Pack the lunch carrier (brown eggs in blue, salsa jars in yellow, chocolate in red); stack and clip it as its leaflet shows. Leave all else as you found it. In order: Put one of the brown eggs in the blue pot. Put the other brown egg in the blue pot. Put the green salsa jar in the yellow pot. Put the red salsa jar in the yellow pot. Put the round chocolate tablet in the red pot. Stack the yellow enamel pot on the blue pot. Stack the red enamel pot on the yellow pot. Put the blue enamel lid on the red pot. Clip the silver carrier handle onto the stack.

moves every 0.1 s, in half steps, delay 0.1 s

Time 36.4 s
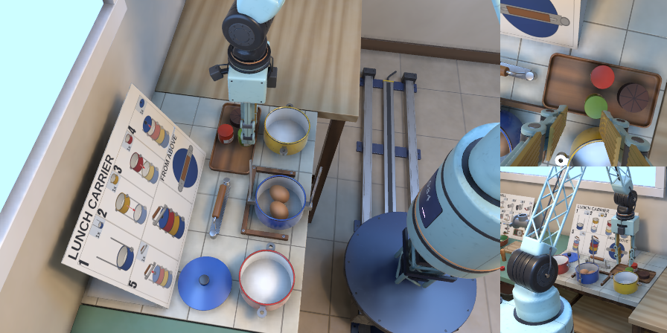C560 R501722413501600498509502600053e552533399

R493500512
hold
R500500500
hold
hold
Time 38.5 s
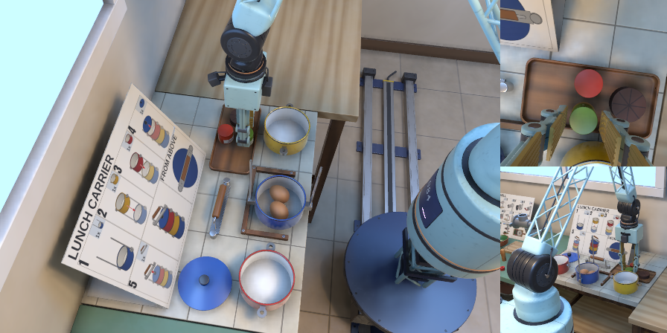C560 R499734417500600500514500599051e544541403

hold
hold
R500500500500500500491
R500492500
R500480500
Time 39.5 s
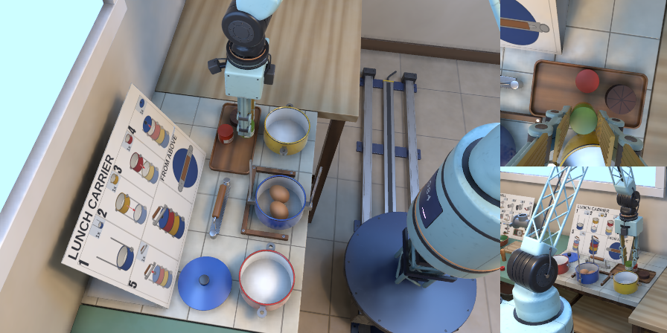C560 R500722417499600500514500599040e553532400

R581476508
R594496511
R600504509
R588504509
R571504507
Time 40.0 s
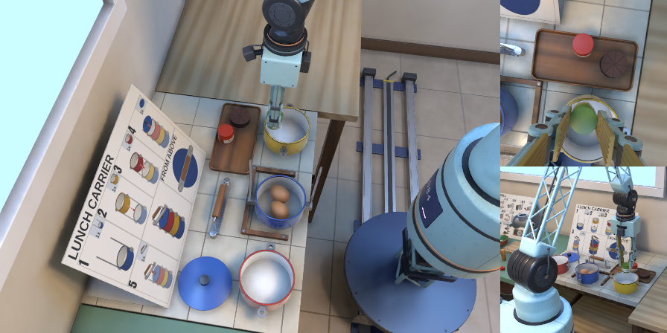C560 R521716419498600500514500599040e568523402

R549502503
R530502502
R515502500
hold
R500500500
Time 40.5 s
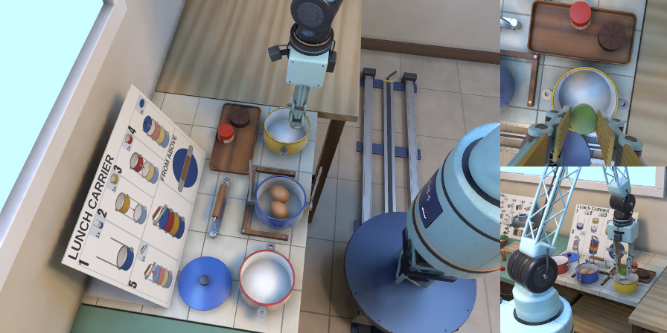C560 R533716420499600500514500599040e572521403

hold
hold
R500506500
R500514500
R500532500
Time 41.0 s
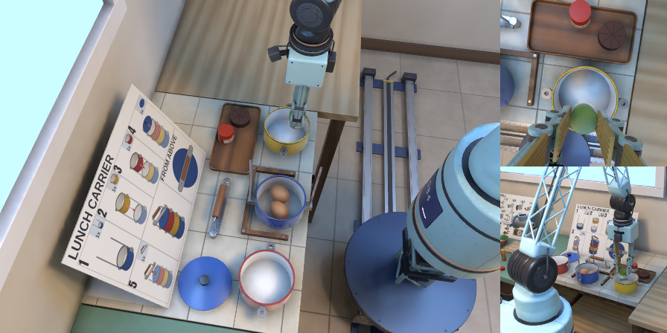C560 R533717420500600500514500599040e571522403

R500546500
R500552500
R500546500
R502534499
R502524499
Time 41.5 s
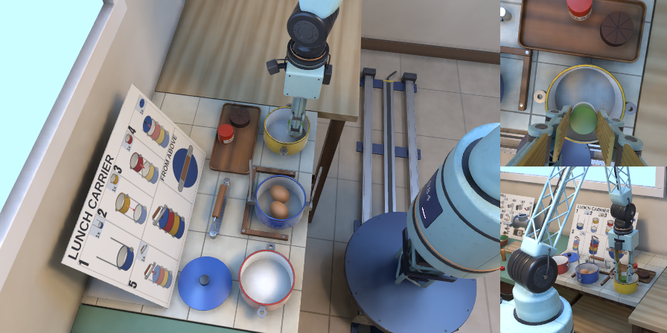C560 R533728420500600500514500599040e561529408

R502516499
R500514500
R500510500
hold
R500500500
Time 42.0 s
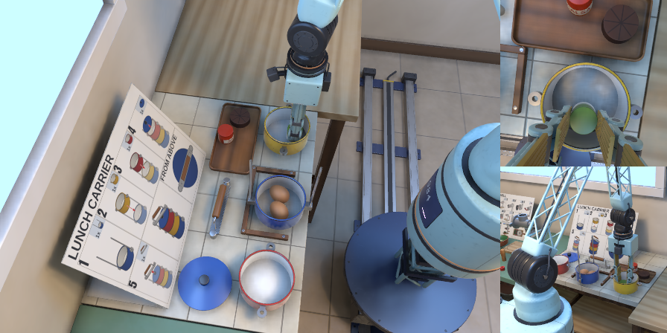C560 R533733420500600500514500599040e556533410

hold
R500500500500500500510
hold
hold
hold
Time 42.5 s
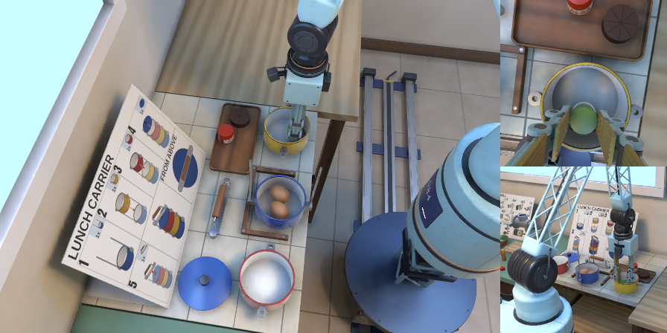C560 R533733420500600500514500599048e556533410

hold
R500490500
R498476501
R492454500
R479438500
R452446499
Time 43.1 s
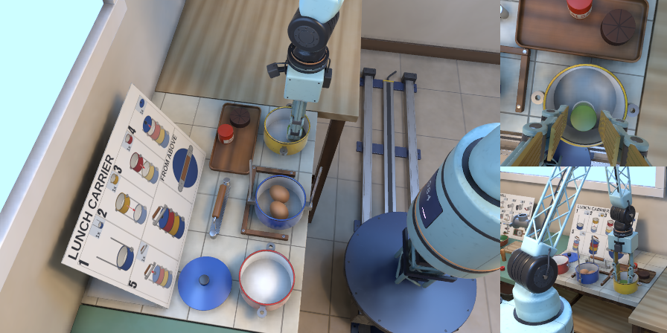C560 R532728420500600500514500599051e561529408

R422466497
R398492498
R389504498
R383512498
R383514498
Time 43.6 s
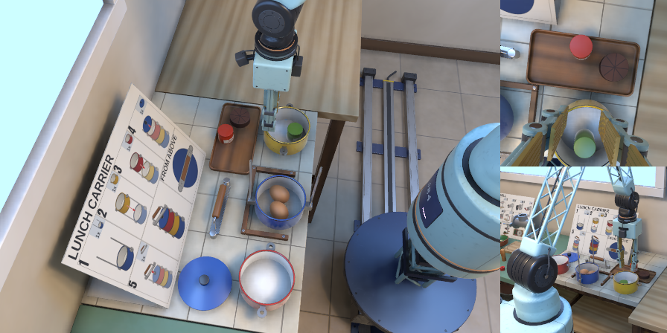C560 R509720419501600500514499599051e556531402

R397508496
R412508498
R439506498
R462504498
R481502499
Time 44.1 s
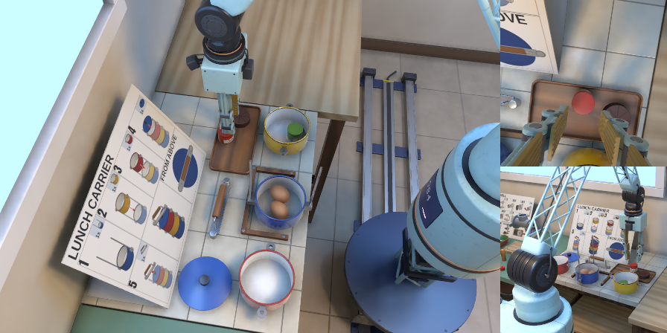C560 R488722419502600500514499599051e546538401

hold
hold
hold
R500510500
R501520502
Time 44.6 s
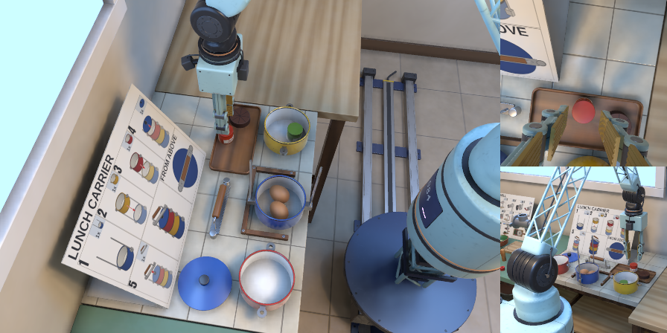C560 R485723418500600500514500599051e545538401

R501532502
R500538500
R500534500
R500528500
R500520500
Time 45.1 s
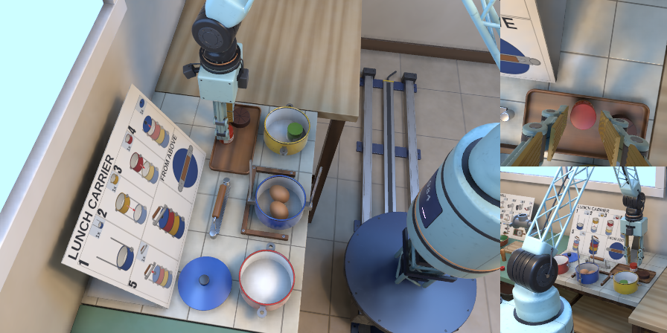C560 R485730419500600500514500599051e541543402

R500516500
R500508500
hold
hold
hold
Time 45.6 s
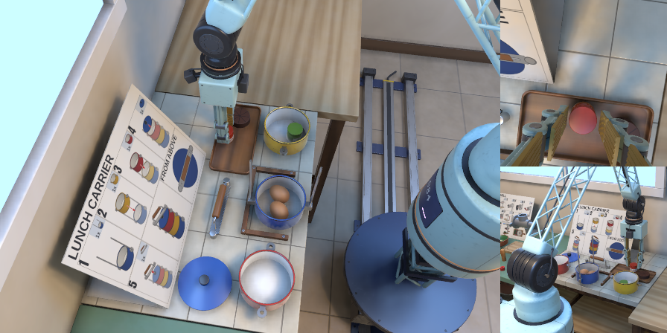C560 R485734419500600500514500599051e539545403

R502500499500500500485
hold
R500500500
hold
R500498500
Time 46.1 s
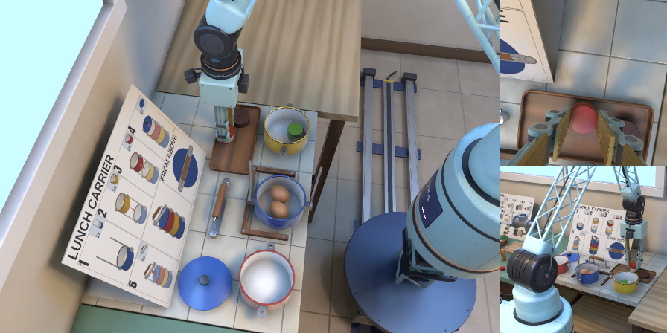C560 R485734419500600500514500599041e539545403

R500488500500500500491
R500474500
R502450499
R506430500
R521426502
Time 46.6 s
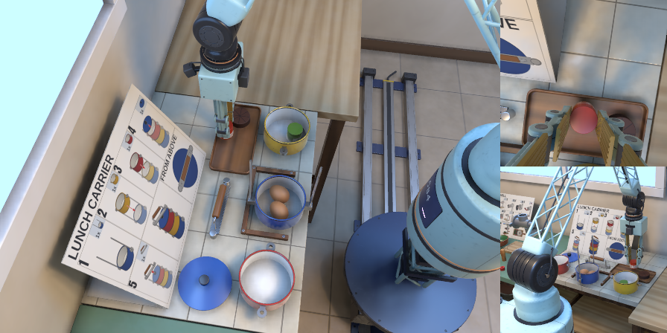C560 R486724419499600500514500599040e545539401

R540438503
R568464506
R591482506
R602498507
R602504507
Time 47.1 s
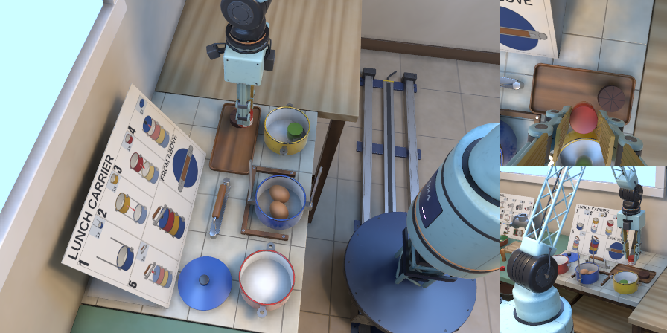C560 R502715420498600500514500599040e558529401

R587506507
R572504505
R549502503
R530502502
hold
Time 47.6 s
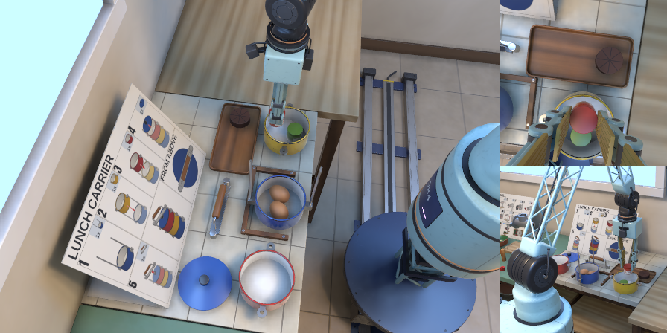C560 R521716421499600500514500599040e567524403

R502500501
hold
hold
R500508500
R502518499
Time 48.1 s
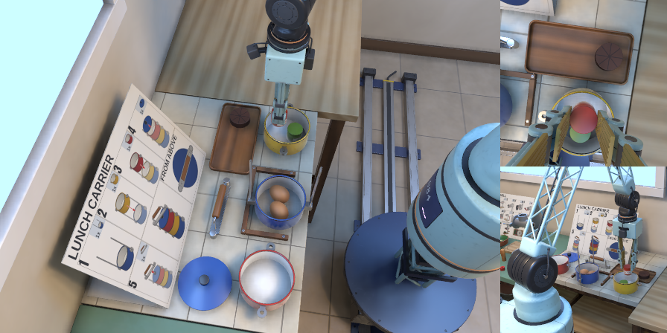C560 R521716422500600500514500599040e567524403

R500536500
R500548500
R500552500
R502544499
R502532499
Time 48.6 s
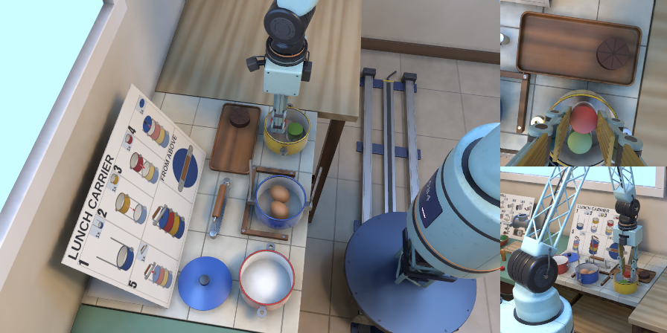C560 R521728421500600500514500599040e557532407

R500524500
R500516500
R500512500
R500506500
hold
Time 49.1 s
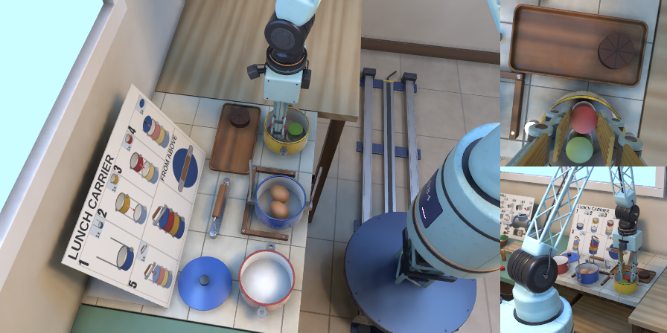C560 R521733421500600500514500599040e553535409

hold
R500500500500500500510
hold
hold
hold
hold
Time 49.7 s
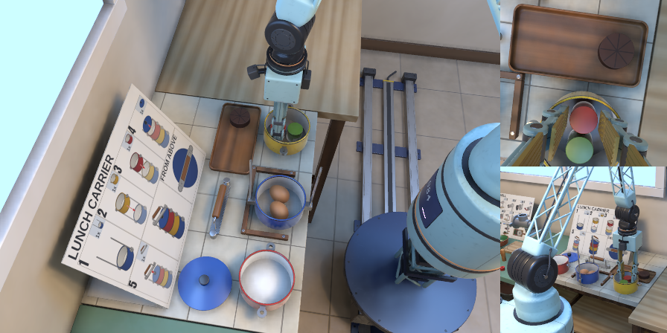C560 R521733421500600500514500599051e553535409

R500488500
R498474501
R495450504500494500500
R488438508500488500500
R479446512500476500500
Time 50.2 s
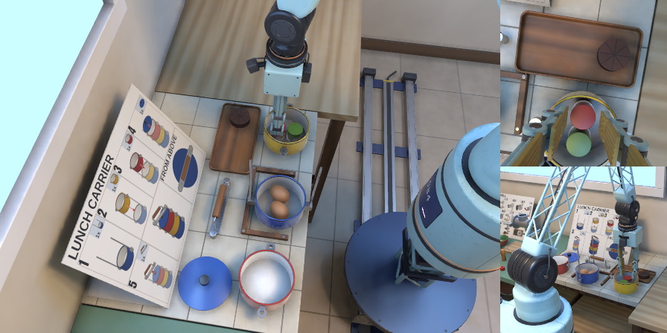C560 R520724422500600500510500600051e560529406

R468468517499466498500
R460490520499462498500
R462502519500462500500
R462508519500462500500
R462508521500460500500
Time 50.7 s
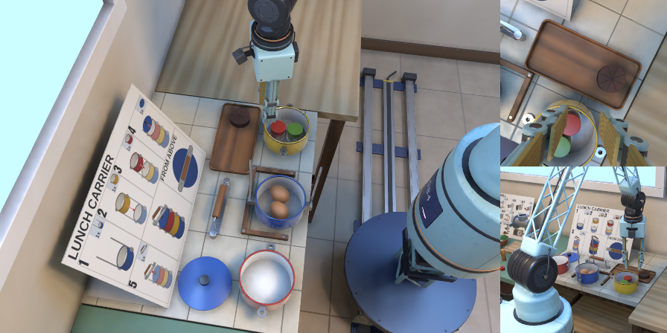C560 R512720426500600500481500598051e561529406

R462508521501460502500
R462508521501462502500
R462508519501462502500
R462510519501462502500
R462508519501462502500
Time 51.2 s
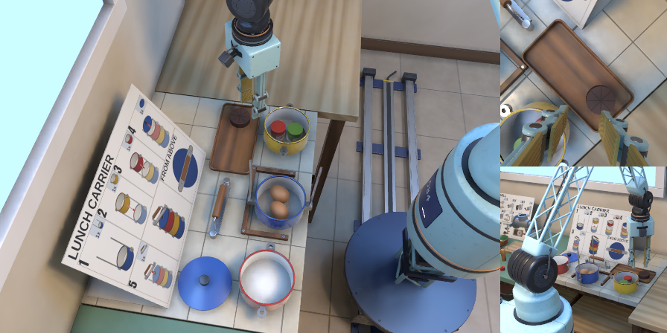C560 R502722432501600499447501585051e555534410

R464506519501464502500
R473506516502472501500
R482504511503480503500
R489502505
R496500501501498502500
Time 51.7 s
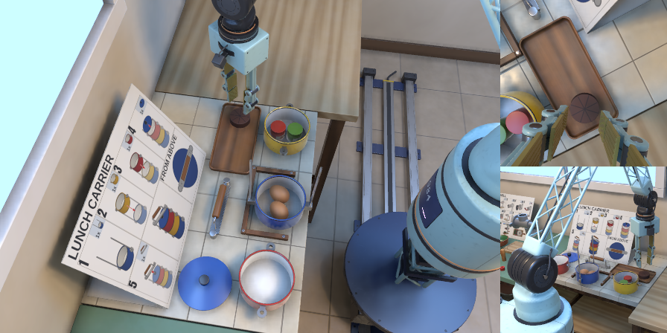C560 R495724435500600500427500568051e550538412

hold
R500500500
R500500500500500500517
R500510500
R500524500
R500542500
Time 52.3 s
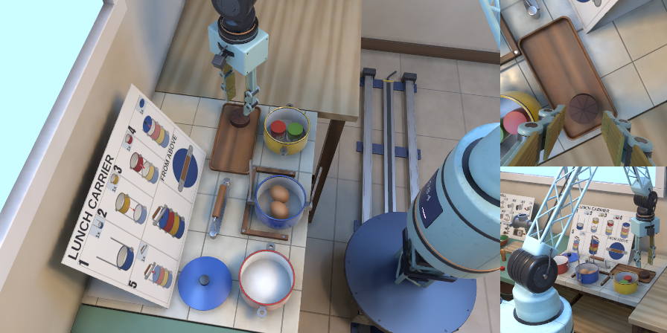C560 R495726435500600500427500568068e549539413

R502552499
R500548500
R500536500
R500524500
R502518499
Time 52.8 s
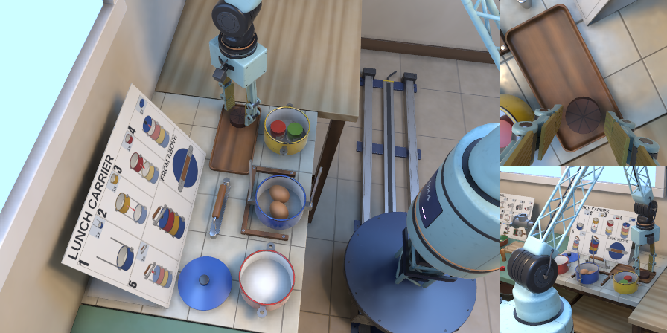C560 R495736435501600500427500568068e542546415

R502510499
hold
hold
R500500500500500500484
hold
hold
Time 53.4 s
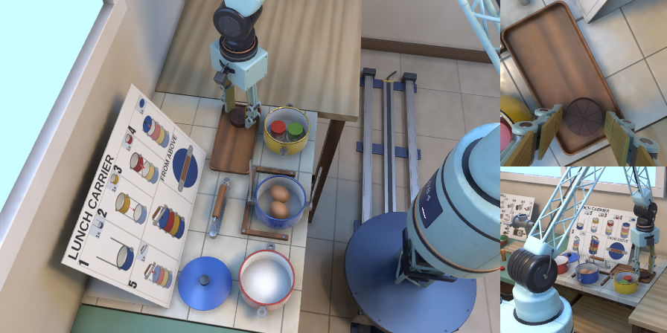C560 R495738435500600500427500568068e542547416

hold
hold
hold
R500498500
R500488500500500500493
R499472498
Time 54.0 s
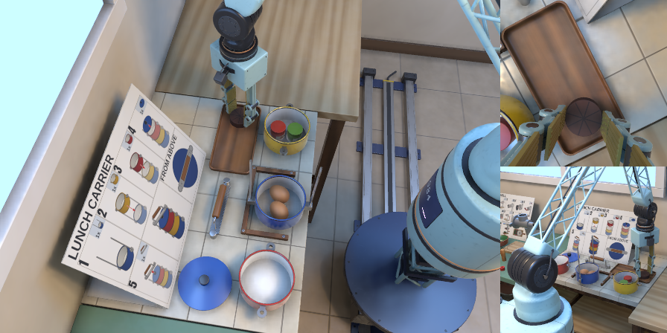C560 R495737435500600500427500568056e542546416

R501448496500502500504
R503428489
R510422468500506500500
R518432445499512498500
R525460418499518498500
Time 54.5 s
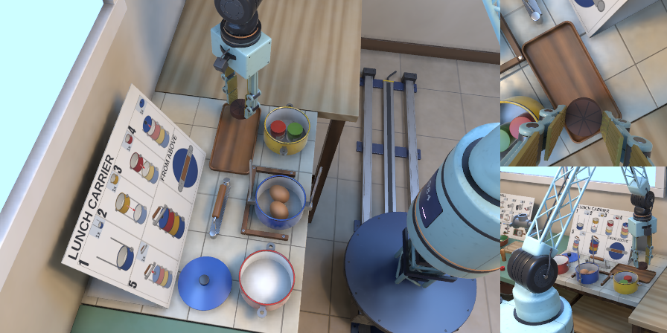C560 R497720429499600501430499572056e553534407

R533482402498522499500
R534498393498522499500
R536500392498522499500
R534502393495524497500
R536502392495524497500
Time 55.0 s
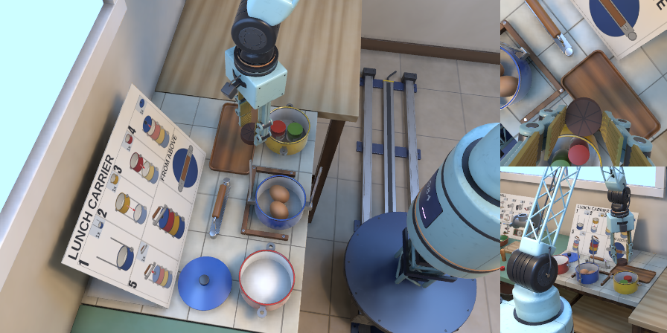C560 R505718402499600502447498585056e557528390

R536502392495524497500
R536504390496524499500
R531504389496522499500
R529502388495522497500
R525502389495524497500
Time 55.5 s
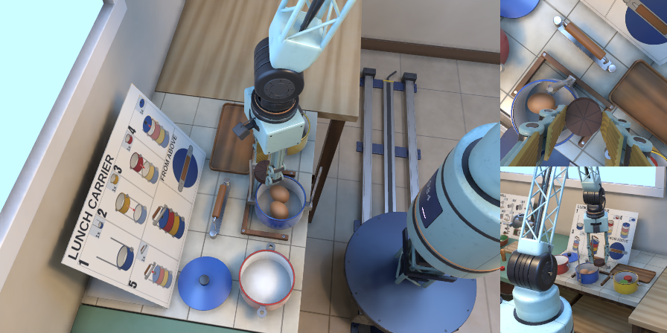C560 R514718374499600502466498594056e560525372

R518504387495524497500
R512504387496524499500
R505502386496524499500
R499502384494524500500
R493502386494524500500
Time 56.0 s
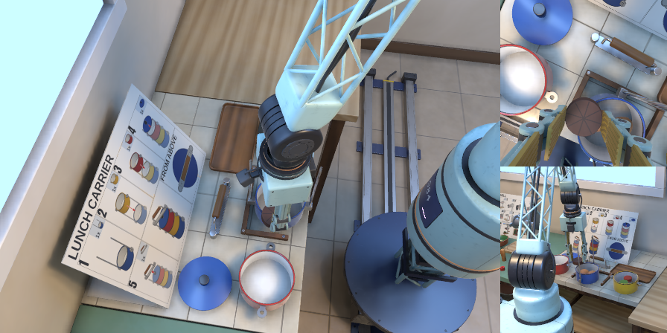C560 R517719348500600503486497599056e561525356

R489504387494524500500
R488504391494522500500
R486504406494518500500
R489502424496516499500
R494500448496512499500
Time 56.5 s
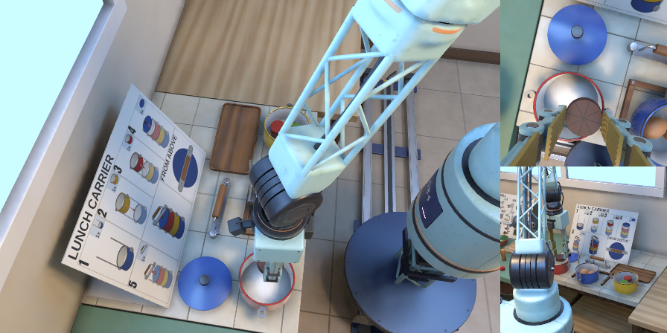C560 R514719321500600502505498600056e561528339

R495502468
R498502484
hold
R500500500498502501500
hold
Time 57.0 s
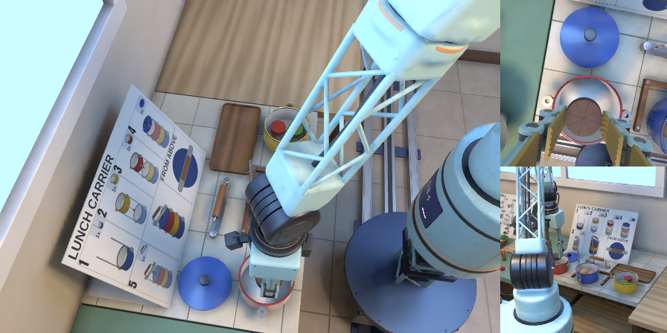C560 R514719315500600501509499600056e561529335

R498502501
R497508503
R496518507
R494536508
R495550505
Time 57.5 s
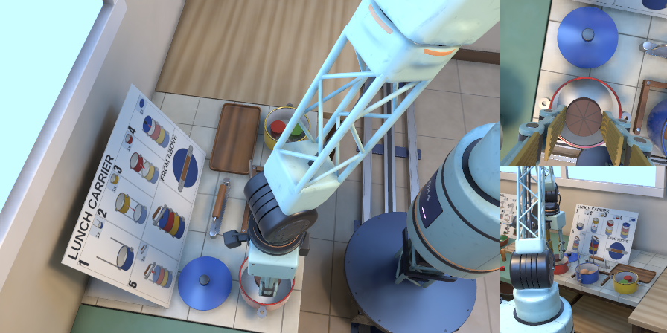C560 R513722316500600500510500600056e560530335

R497554503
R501548502
R500534500
R500524500
R500516500
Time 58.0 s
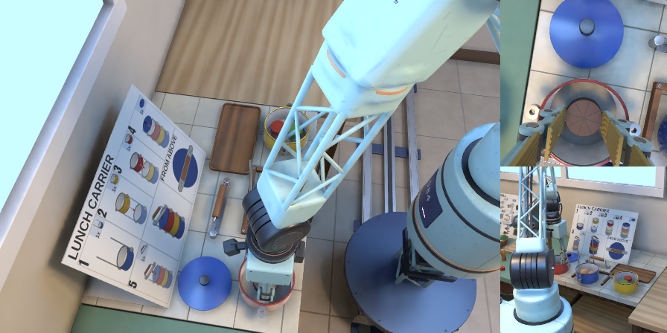C560 R513734317500600500510500600056e550538332

R500514500
R500508500
R500502500
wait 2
R500500500500500500510
R500500500500500500506
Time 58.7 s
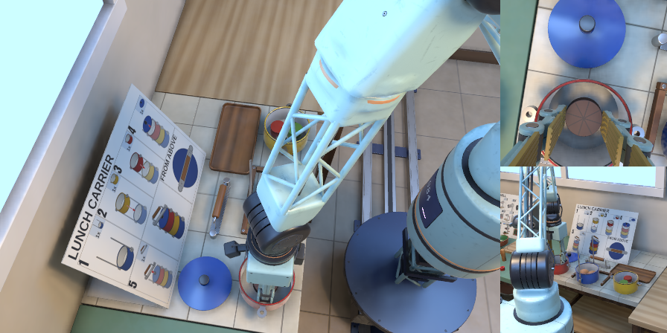C560 R513737317500600500510500600056e547540331

hold
hold
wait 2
R500494500
R500482500
R501462502
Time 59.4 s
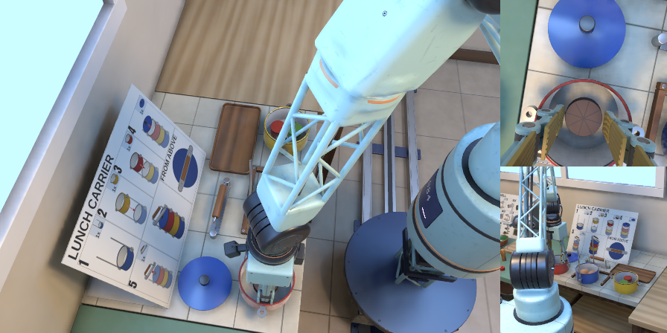C560 R513736317500600500510500600062e549539331

R501438502
R504426513
R507426533
R511444561
R516466587
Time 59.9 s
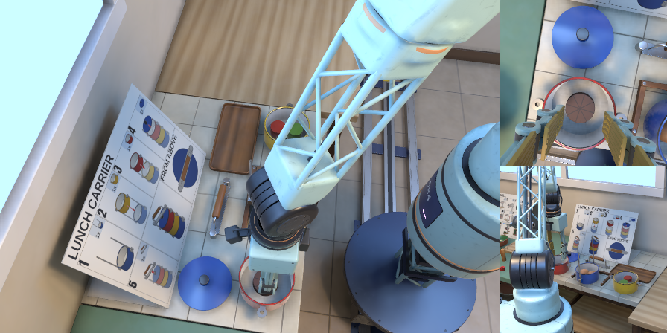C560 R513719321499600500509500600062e562527341

R519484605
R519490611
R521492611
R522492608
R519494598
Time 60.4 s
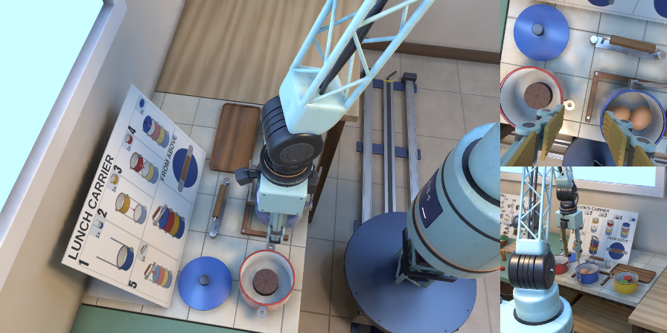C560 R518715345499600498509502600062e565523356

R517494582
R511498561
R507500540
R504500522
R503500510
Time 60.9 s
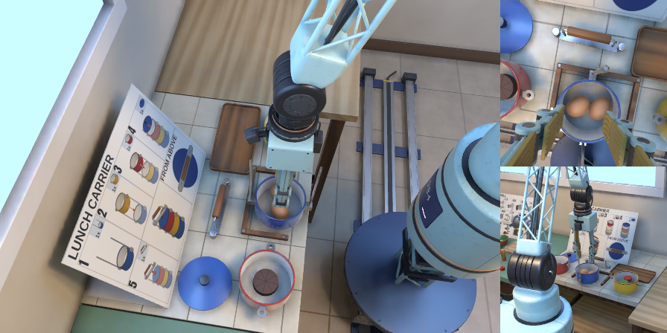C560 R521714365500600498510502600062e567520368

hold
hold
hold
R501502510500494500540
R503504524500490500540
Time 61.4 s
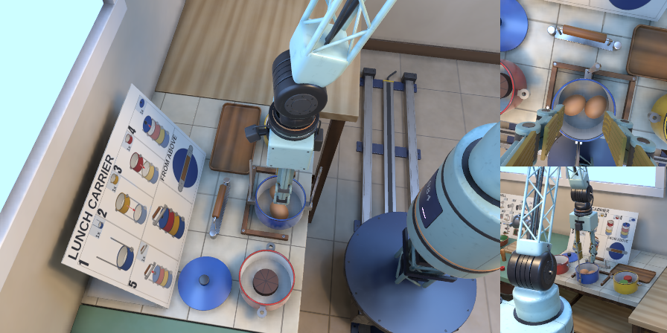C560 R521714366500600500510500600062e567520368

R503506549500480500540
R506508565500472500540
R505508571500464500540
R506508565502462499540
R506506559504462499531
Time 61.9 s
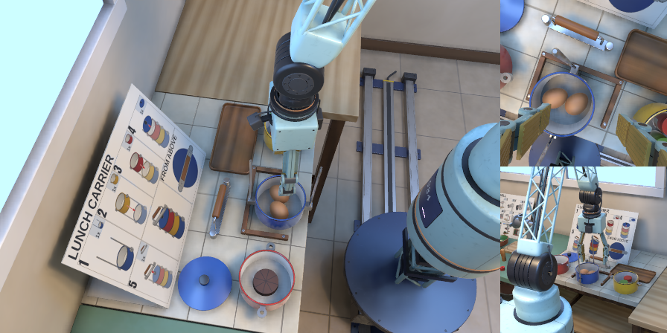C560 R522716380500600498485502599118e566521379

R507506554504462501500
R506504550502460501500
R507504546502460501500
R504504543504462499500
R505506540504462499500
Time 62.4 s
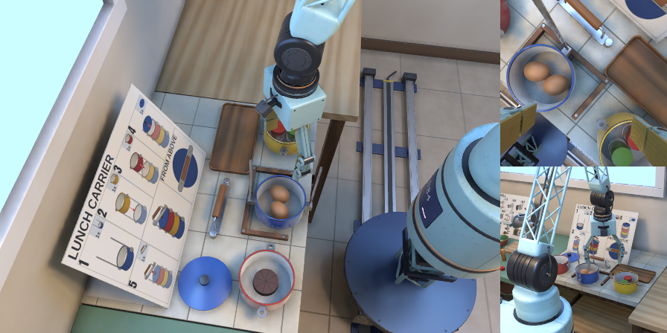C560 R524717393500600498451501587142e565522387

R505506540504462499500
R506504542502462499500
R506504542502462501500
R506506542502462501500
R507506540502462499500
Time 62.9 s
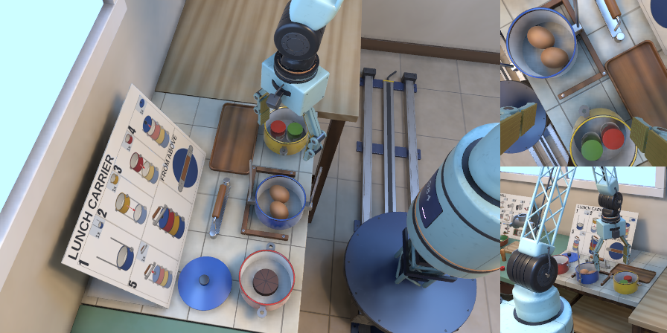C560 R525718404500600499423500564142e565523395

R506504542502462499500
R506504542502462499500
R505504540502462499500
R503506541502462499500
R505504540502462501500
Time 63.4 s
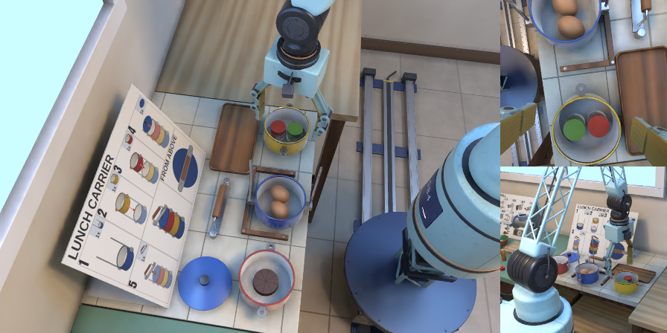C560 R526719414500600499407501537142e565524401

R505502532502470501500
R504502522504480499500
hold
R499500502502498499500
hold
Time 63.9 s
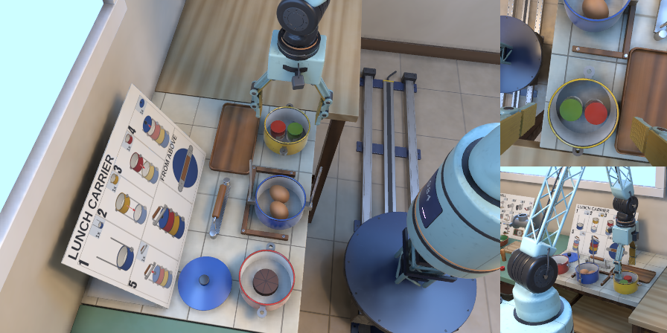C560 R527720421500600500401500514142e566525405

R500500500
R500502500
R500512500
R500524500
R500542500
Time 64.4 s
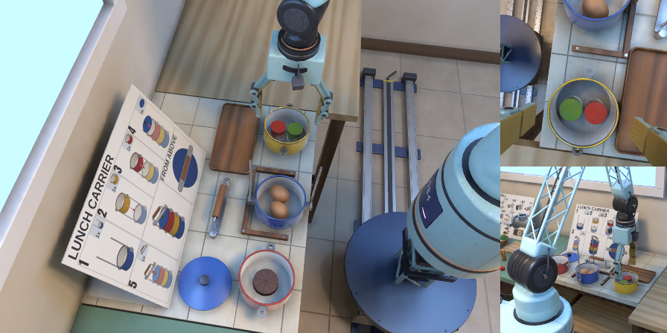C560 R527721421500600500401500514142e565526405

R502554499
R500550500
R500538500
R500524500
R500520500
